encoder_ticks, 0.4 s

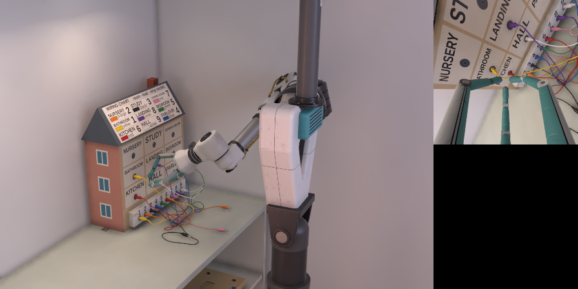R joints 75 66 -119 127 -7 -62 -68, 590 -262 186, 81 -4 -58, -57 13 -81, 20, tips 0 -16 199, 14 8 200, -14 8 200. Torso joints 522. Base. Camera -472 1439 1011, 41 -85 -33, -90 -43 -1
2903,2802,694,3494,1972,1346,1275,20,0,-16,199,14,8,200,-14,8,200,522,0,0,2048

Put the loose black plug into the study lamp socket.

2911,2814,780,3548,2273,1327,1556,20,0,-16,199,14,8,200,-14,8,200,523,0,0,2048
